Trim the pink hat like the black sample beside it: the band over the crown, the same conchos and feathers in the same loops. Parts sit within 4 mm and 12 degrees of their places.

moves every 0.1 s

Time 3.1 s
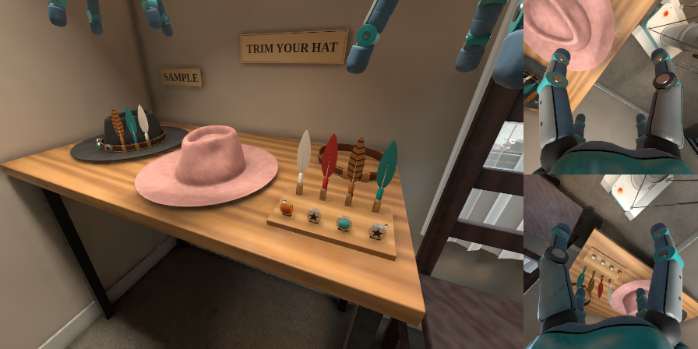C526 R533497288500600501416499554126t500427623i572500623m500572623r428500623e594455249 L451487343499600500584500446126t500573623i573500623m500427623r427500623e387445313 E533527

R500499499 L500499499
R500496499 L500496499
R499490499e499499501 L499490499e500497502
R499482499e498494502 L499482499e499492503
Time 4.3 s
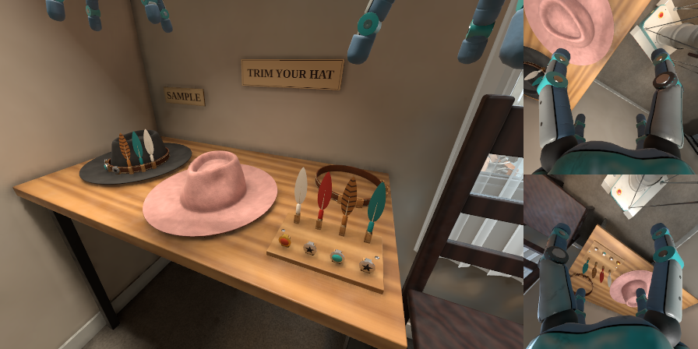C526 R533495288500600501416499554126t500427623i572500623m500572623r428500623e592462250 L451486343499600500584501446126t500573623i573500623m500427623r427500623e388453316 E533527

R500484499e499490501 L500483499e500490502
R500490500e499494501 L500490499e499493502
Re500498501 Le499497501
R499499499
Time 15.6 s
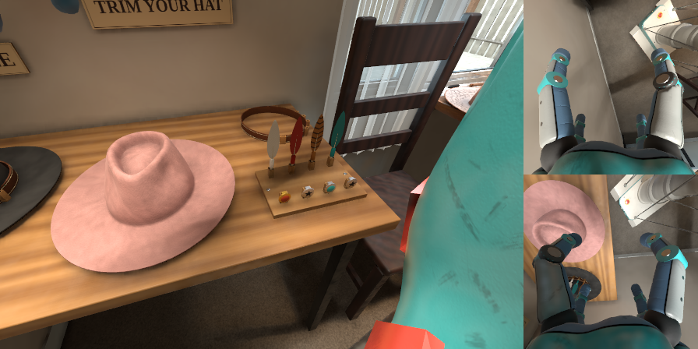C540 R459499290499600500446499416101t500443623i558500623m500558623r442500623e509458342 L379483196500600499565501576126t500573623i573500623m500427623r427500623e396450130 E450540

R538516545500492499500t500496500i498500500m500498500r502500500
R537516545500492499500t500499500i498500500m500498500r502500500
R537516545500491500500t500512500i485500499m500485499r515500499
R537516545500491500500t500503499i502500499m500501499r498500499
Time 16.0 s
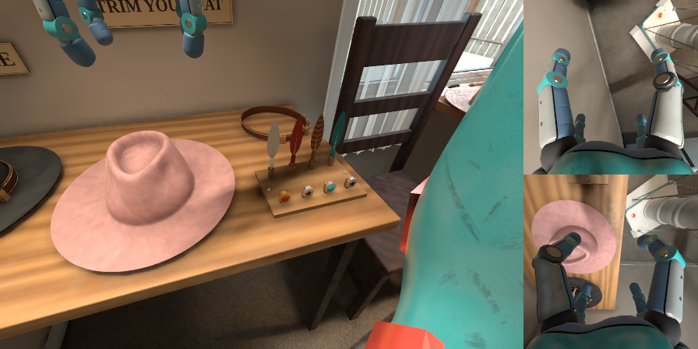C540 R476507310499600500457499410095t500443624i552500624m500552624r448500624e534463353 L379482196500600499565500576126t500573623i573500623m500427623r427500623e396450130 E450540

R537516545500492500500t500501500
R537516546500492500500i509500500m500509500r491500500
R537516545500491500500t500498500
R537516545500491500500
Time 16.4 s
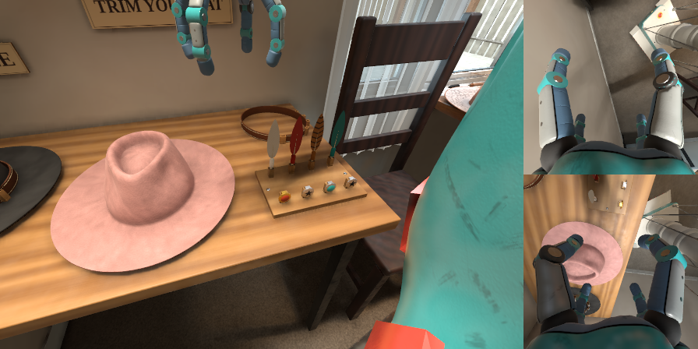C540 R492515331499600499469499405097t500444624i555500623m500555623r445500623e561464354 L379482196500600499565501576126t500573623i573500623m500427623r427500623e396450130 E450540

R537516546500491499500
R537516546501491500500
R537516545501491500500
R537516545500492500500
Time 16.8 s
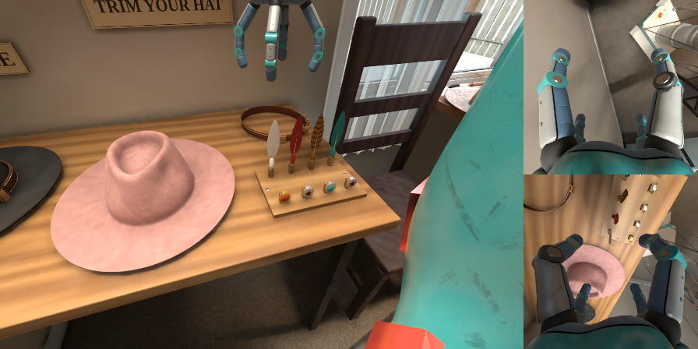C540 R508523351500600500482500402098t500444623i556500623m500556623r444500623e580460350 L379482196500600499565501576126t500573623i573500623m500427623r427500623e396450130 E450540

R537516545500492500500
R537516546501491500500
R537516545501491500500
R536519544500491500500
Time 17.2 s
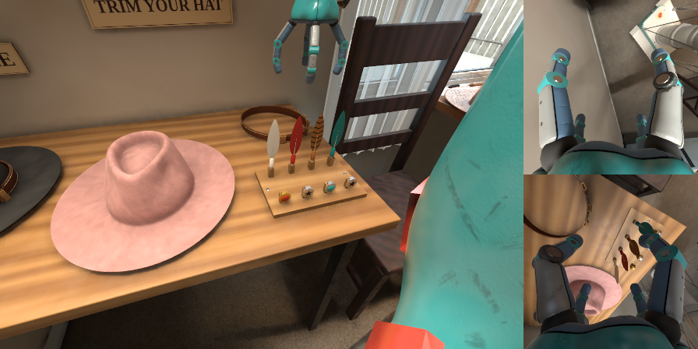C540 R524530372500600500494500400098t500444623i556500623m500556623r444500623e589457345 L379482196500600499565501576126t500573623i573500623m500427623r427500623e396450130 E450540

R534524542500492500500
R530533536500493500500
R522544527501494500500
R514551516
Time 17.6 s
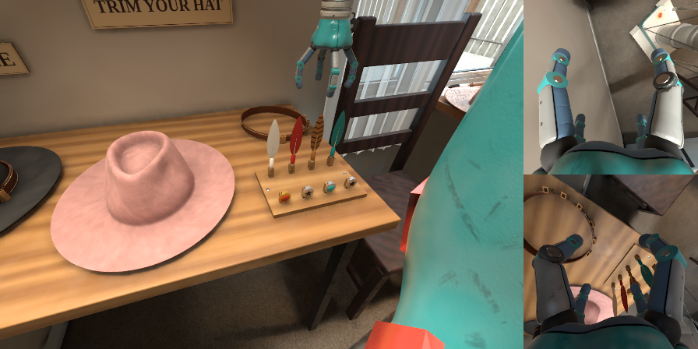C540 R537545388500600499505499400098t500444623i556500623m500556623r444500623e589464346 L379482196500600499565501576126t500573623i573500623m500427623r427500623e396450130 E450540

R506552506
R501545501501499500500e489524504
R500533499
R500519500
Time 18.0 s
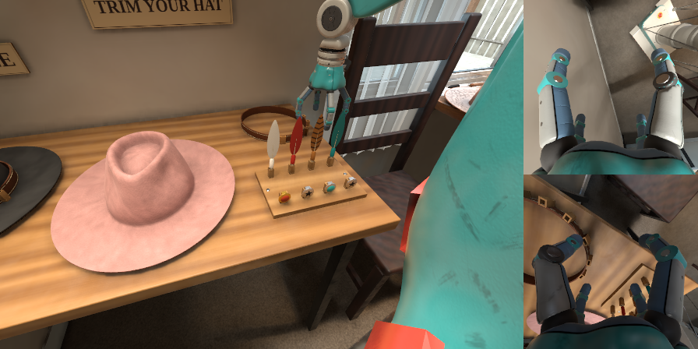C540 R538565390500600500506500400098t500444623i556500623m500556623r444500623e585475348 L379483196500600499565501576126t500573623i573500623m500427623r427500623e396450130 E450540

R501510499
hold
hold
R500499500
